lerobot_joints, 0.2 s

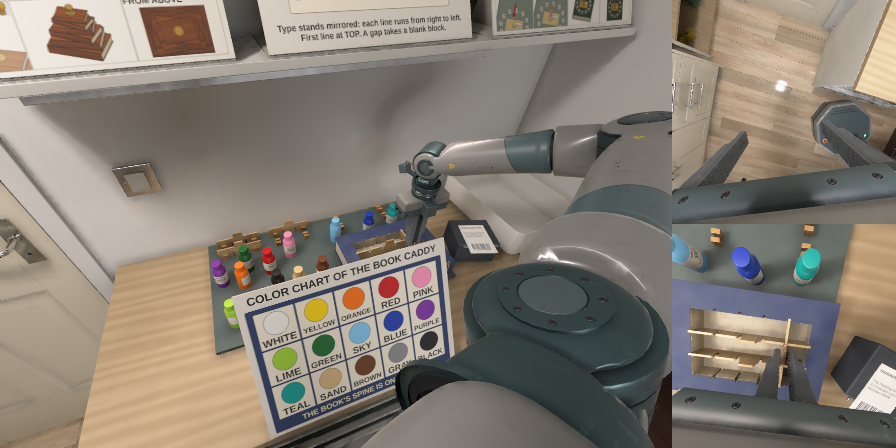R joints 68 94 -91 103 -94 67 35, 389 -648 83, 0 0 -100, -43 -90 0, 13. L joints -4 108 6 112 107 -85 23, 436 545 332, 0 0 -100, 0 -100 0, 128. Torso joints 823. Base. Head -45 42. Camera 113 -60 696, 52 -53 -67, -71 -71 0
{"right_j1.pos": 67.7, "right_j2.pos": 93.6, "right_j3.pos": -90.9, "right_j4.pos": 102.9, "right_j5.pos": -94.4, "right_j6.pos": 66.7, "right_j7.pos": 35.5, "right_grip.pos": 11, "left_j1.pos": -3.5, "left_j2.pos": 108.0, "left_j3.pos": 5.5, "left_j4.pos": 112.0, "left_j5.pos": 107.3, "left_j6.pos": -85.0, "left_j7.pos": 22.6, "left_grip.pos": 100, "t1.pos": 823.5, "forward.pos": 0.0, "left.pos": 0.0, "turn_left.pos": 0.0, "pan.pos": -45.0, "tilt.pos": 41.9}

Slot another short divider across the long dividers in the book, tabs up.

{"right_j1.pos": 70.6, "right_j2.pos": 94.0, "right_j3.pos": -85.5, "right_j4.pos": 104.2, "right_j5.pos": -92.4, "right_j6.pos": 75.2, "right_j7.pos": 29.3, "right_grip.pos": 11, "left_j1.pos": -3.8, "left_j2.pos": 108.0, "left_j3.pos": 5.7, "left_j4.pos": 111.9, "left_j5.pos": 107.4, "left_j6.pos": -84.9, "left_j7.pos": 22.6, "left_grip.pos": 100, "t1.pos": 823.4, "forward.pos": 0.1, "left.pos": 0.1, "turn_left.pos": 0.0, "pan.pos": -45.0, "tilt.pos": 41.9}
